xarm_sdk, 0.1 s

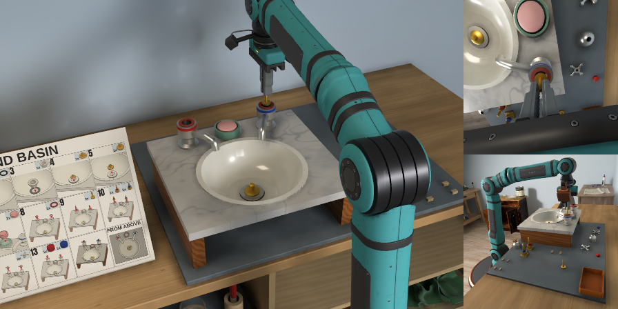R 691 32 236, 0 0 -100, 99 11 0, 6. Camera -496 402 924, 79 -18 -58, -25 -97 -3
arm.set_servo_cartesian([691.1, 31.8, 236.4, 179.8, 0.2, 96.4])
arm.set_gripper_position(49)

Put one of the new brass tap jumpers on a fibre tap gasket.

arm.set_servo_cartesian([691.3, 31.8, 232.2, 179.7, 0.2, 96.4])
arm.set_gripper_position(0)
